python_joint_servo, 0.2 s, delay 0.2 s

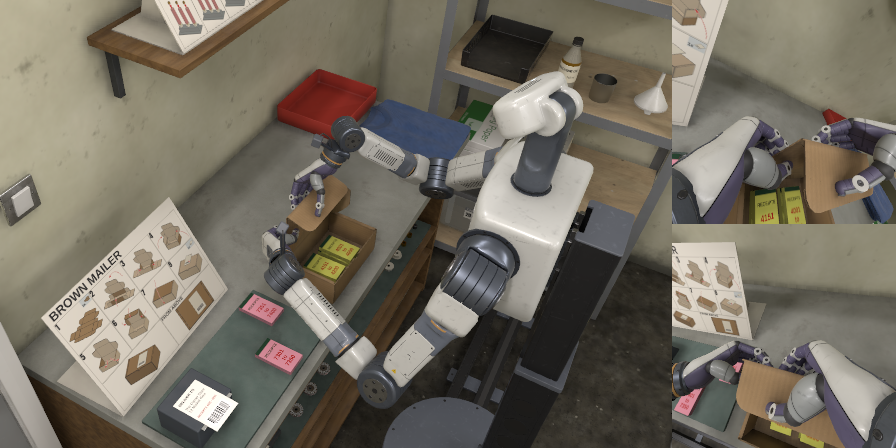R joints 44 14 -33 99 47 -94 65, 552 6 204, -31 58 -75, 92 -1 -39, 49, tips 17 13 125, 21 75 125, 4 79 125, -12 81 121, -27 80 109. L joints 16 13 -9 101 61 -62 46, 566 51 163, -7 -95 -30, -97 -1 24, 3, tips 14 -41 122, 21 -56 124, 4 -60 123, -12 -64 121, -28 -66 110. Torso joints 792. Base. Camera -51 1076 1346, 31 -65 -69, -88 -48 5
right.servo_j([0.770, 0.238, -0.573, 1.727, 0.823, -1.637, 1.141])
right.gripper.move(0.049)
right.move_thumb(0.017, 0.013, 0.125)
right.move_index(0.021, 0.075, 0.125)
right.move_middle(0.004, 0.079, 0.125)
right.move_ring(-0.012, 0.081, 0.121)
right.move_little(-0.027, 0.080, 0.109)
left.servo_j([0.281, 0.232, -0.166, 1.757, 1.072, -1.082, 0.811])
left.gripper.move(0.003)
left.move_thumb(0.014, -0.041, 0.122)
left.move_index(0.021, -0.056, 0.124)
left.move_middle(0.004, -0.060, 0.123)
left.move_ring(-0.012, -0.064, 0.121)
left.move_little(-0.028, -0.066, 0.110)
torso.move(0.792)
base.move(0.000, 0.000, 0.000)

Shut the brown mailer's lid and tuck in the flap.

right.servo_j([0.765, 0.239, -0.576, 1.731, 0.818, -1.633, 1.141])
right.gripper.move(0.034)
right.move_thumb(0.016, 0.018, 0.124)
right.move_index(0.021, 0.072, 0.124)
right.move_middle(0.004, 0.076, 0.125)
right.move_ring(-0.012, 0.080, 0.121)
left.servo_j([0.282, 0.240, -0.180, 1.767, 1.066, -1.091, 0.801])
left.gripper.move(0.007)
left.move_thumb(0.014, -0.037, 0.122)
left.move_index(0.021, -0.060, 0.124)
left.move_middle(0.004, -0.063, 0.123)
left.move_ring(-0.012, -0.067, 0.121)
left.move_little(-0.028, -0.070, 0.109)
